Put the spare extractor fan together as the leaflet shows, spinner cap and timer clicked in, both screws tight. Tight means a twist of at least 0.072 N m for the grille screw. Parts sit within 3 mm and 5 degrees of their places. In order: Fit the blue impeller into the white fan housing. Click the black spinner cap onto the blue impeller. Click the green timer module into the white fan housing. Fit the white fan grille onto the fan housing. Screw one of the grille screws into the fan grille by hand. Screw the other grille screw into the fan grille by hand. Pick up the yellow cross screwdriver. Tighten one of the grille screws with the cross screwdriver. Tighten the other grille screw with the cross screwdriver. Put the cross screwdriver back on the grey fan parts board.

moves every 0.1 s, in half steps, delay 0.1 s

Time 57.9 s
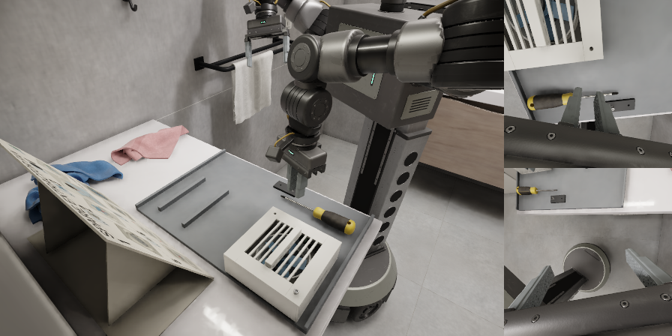C536 R513565478504590457408521535110e493504568 L527609381500600499433500575020e566520340

L511526607502404499500e430490560
L509532581500418500500e442500549
L506534548500440500500e461516527
L503526520503466500500e483520508
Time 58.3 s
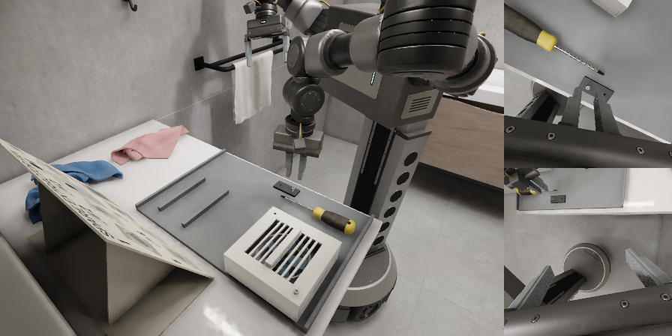C536 R513565478504590457408521534110e493504568 L529614398500600499404500528020e555520349

L501514504503484500500
hold
hold
hold
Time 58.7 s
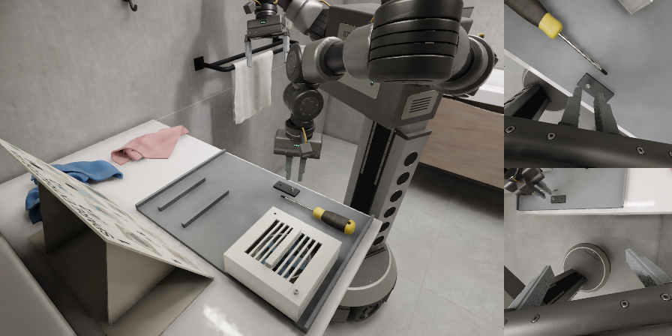C536 R514565478504590457408521535110e493504568 L529616399500600500402500521020e554521349

L500510500
L502520499
L502534499
L502540499
